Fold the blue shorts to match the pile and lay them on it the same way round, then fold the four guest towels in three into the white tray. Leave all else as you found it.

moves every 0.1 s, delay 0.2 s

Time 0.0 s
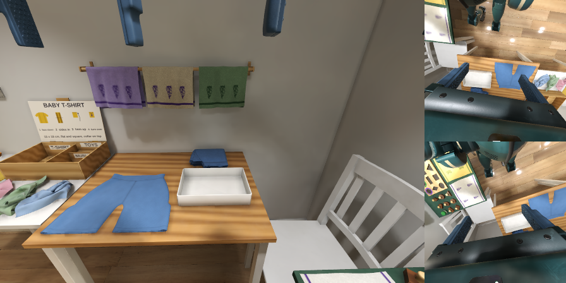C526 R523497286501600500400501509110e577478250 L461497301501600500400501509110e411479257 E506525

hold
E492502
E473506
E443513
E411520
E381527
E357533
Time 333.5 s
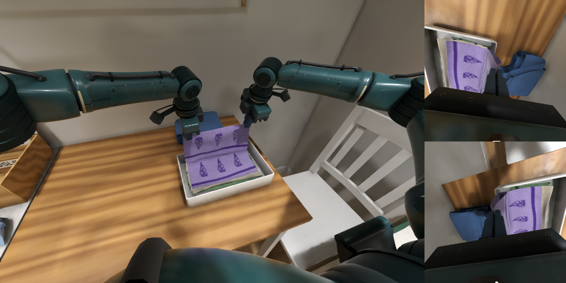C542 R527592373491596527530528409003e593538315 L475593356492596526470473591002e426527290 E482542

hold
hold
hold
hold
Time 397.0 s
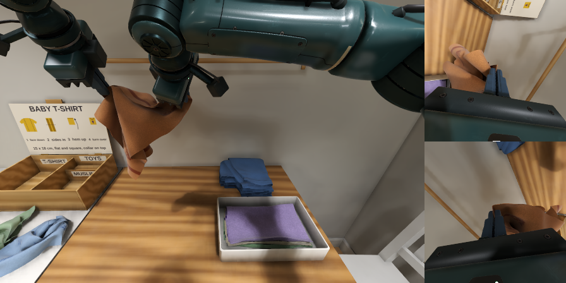C528 R478522352495561579477576439002e553501295 L430521351492574567491433573002e381509268 E500528

R499470494492491487500 L494496494499507500500
R499481496495494491500 L496498497500504500500
hold
L500500500
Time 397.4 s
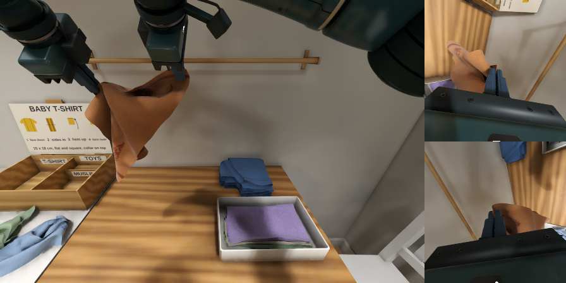C528 R477509349498570571500571430002e546497291 L427519348499574567498433574002e378511265 E500528

hold
hold
hold
hold
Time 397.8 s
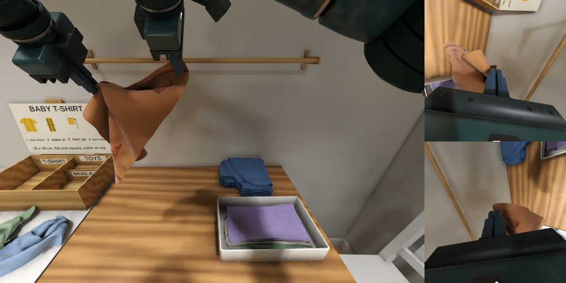C528 R477509349499570571501571430002e545497291 L427519348499574567498433574002e378511265 E500528

hold
hold
hold
hold
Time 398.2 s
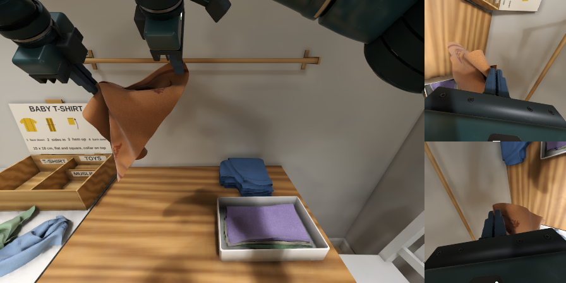C528 R477509349499570571501571430002e545497291 L427519348499574567498433574002e378511265 E500528

hold
hold
hold
hold
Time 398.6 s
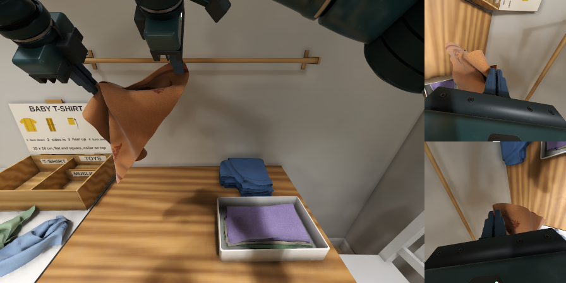C528 R477509349499570571501571430002e545497291 L427519348499574567498433574002e378511265 E500528

hold
hold
hold
hold
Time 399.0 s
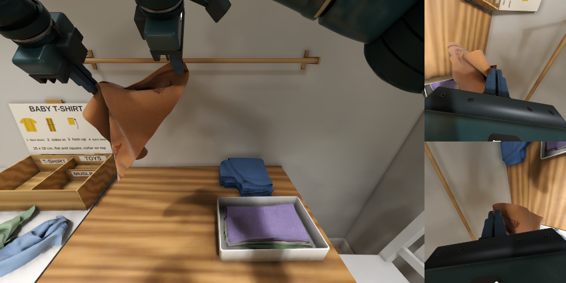C528 R477509349499570571501571430002e545497291 L427519348499574567498433574002e378511265 E500528

hold
hold
hold
hold
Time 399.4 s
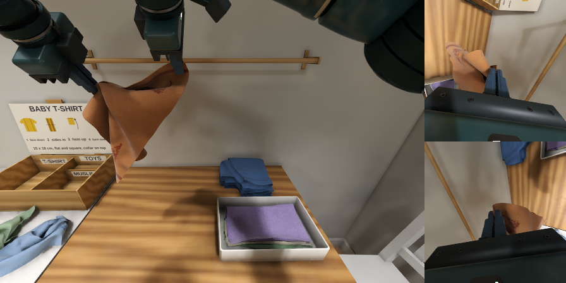C528 R477509349499570571501571430002e545497291 L427519348499574567498433574002e378511265 E500528

hold
hold
hold
hold
